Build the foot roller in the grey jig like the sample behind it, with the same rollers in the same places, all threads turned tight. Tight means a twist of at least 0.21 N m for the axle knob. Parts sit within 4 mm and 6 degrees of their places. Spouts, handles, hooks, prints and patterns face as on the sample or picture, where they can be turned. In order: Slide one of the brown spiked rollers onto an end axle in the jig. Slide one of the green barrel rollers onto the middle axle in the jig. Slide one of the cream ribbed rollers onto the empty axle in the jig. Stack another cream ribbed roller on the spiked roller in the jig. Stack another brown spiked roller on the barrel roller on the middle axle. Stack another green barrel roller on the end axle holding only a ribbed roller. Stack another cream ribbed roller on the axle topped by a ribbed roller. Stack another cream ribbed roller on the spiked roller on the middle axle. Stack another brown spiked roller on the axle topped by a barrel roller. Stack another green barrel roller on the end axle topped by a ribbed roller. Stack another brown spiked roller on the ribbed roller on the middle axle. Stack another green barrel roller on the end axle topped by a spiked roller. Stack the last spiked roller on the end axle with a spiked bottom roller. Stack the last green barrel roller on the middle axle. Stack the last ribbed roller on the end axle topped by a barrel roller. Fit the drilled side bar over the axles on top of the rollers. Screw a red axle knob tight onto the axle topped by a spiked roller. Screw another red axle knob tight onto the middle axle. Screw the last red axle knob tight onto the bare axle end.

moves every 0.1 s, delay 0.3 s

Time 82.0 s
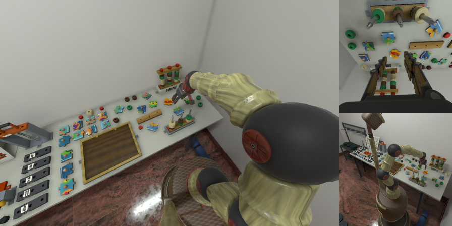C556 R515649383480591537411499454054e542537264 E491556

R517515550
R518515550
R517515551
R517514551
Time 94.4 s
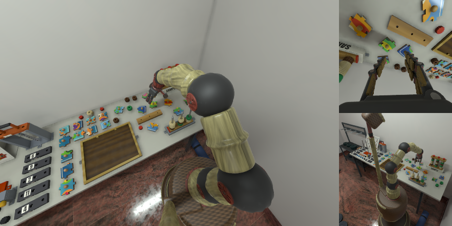C557 R462666398466591523445500417061e523552299 E491556

R454514530501489501500
R455514530501489501500
R457514529501489501500
R461513527501490502500
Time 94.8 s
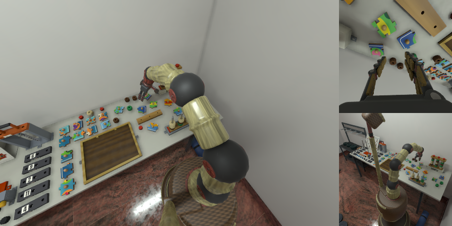C557 R443672411463591516459500409061e512564315 E491556

R470509520501493502500
R481505513501495502500
R490500507
R496499503501499501500
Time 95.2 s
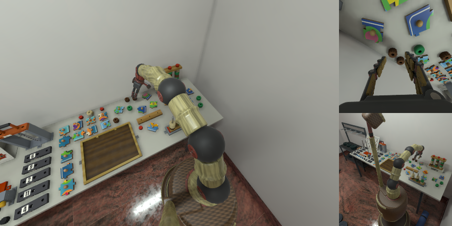C557 R425679423460591510473499404061e501581329 E491556

hold
R500498500
hold
hold
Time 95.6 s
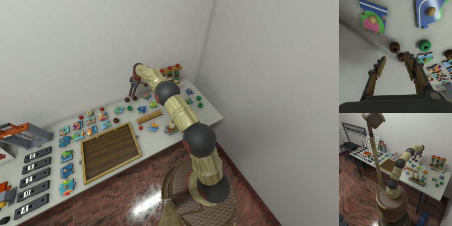C557 R419681427459591509478499402061e498587333 E491556

R500508500
R499519500
R499529500500499500500
R499529500
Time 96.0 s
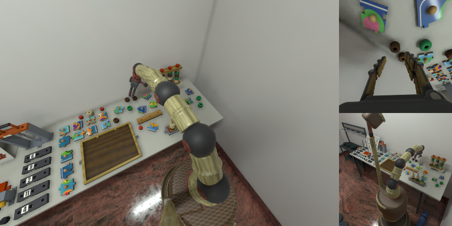C557 R419681427459591509478500402061e498588333 E491556

R500522500
R501514499501500500474
R502507499
R502504498500500500500
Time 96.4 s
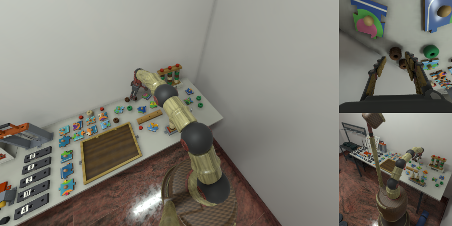C557 R418693428459591509479500402061e496594335 E491556

R501501499
hold
hold
hold
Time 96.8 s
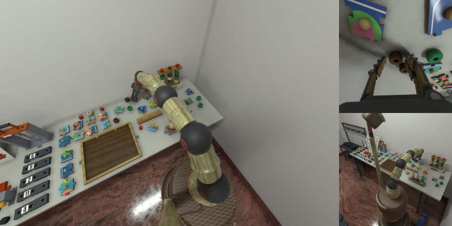C557 R418696428459591509479500402060e496596336 E491556

hold
hold
hold
R501497499500500500490
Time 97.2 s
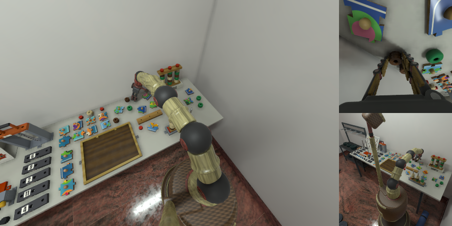C557 R418697428459591509479500402043e496597336 E491556

hold
hold
hold
hold
hold
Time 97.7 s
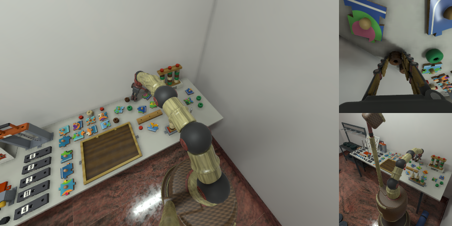C557 R418697428459591509479500402042e496597336 E491556

hold
R502483498
R505468497
R514455493500501501500
R524456487500502500500
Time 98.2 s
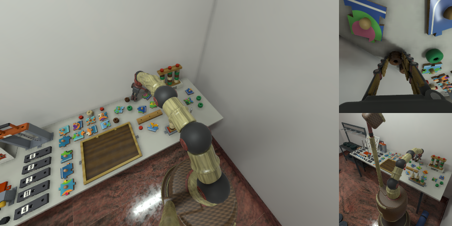C557 R418697428459591509479500402042e496597336 E491556

R534462482500506500500
R542470478499511500500
R547477475499512500500
R548478475499511499500
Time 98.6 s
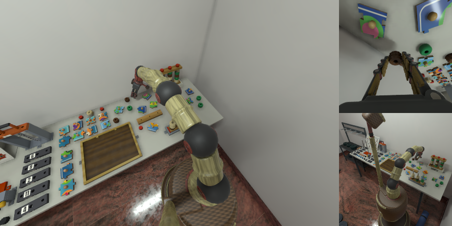C557 R423682425458590510477500403042e500584331 E491556

R549478475499510499500
R549479475499510499500
R550479475499510499500
R549478474499510499500
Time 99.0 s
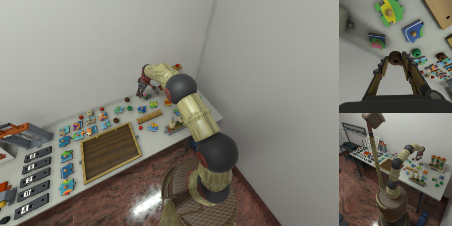C557 R440672416460590517462500407042e511567319 E491556

R549478474500510499500
R549478474500510499500
R550479475499510499500
R550478475499510499500e521485467
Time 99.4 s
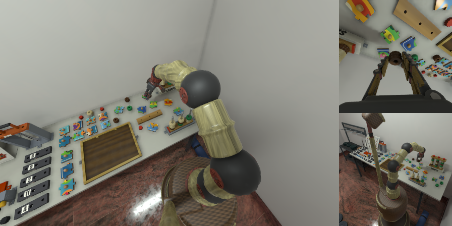C557 R460663406463590522449500414042e523554304 E491556

R549479475499510499500e520487466
R550479475499511499500e519488465
R550479475499512500500e517488463
R550481474499513500500
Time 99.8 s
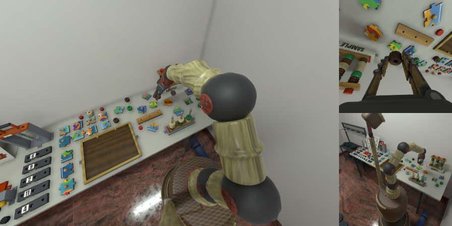C557 R480655396467590527437500422042e533545288 E491556

R551484474499513499500
R552487474499512499500
R552490474499510499500
R552492474499508499500
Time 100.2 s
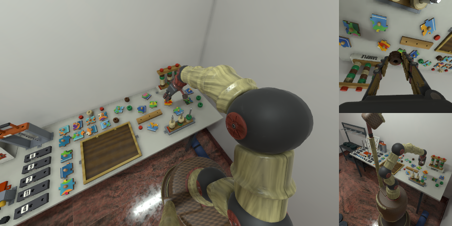C556 R500647386471590532425500433042e540539271 E491556

R550495475499508499500
R547498476499508499500
R536500481500506499500
R525500488500504499500
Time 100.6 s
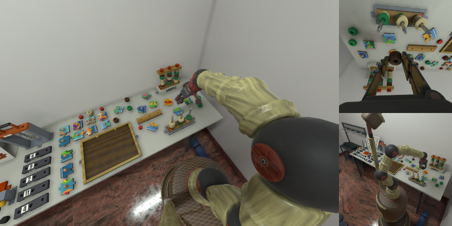C556 R521643375476590536417500445042e544537256 E491556

R514500494499503499500
R508500497
R504499498
hold
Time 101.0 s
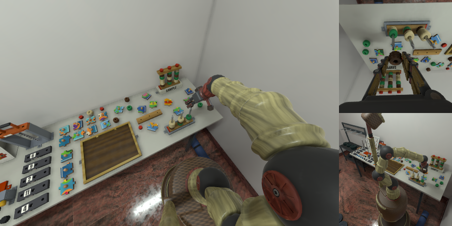C556 R536643368479590538412500452042e543537247 E491556

hold
hold
hold
hold
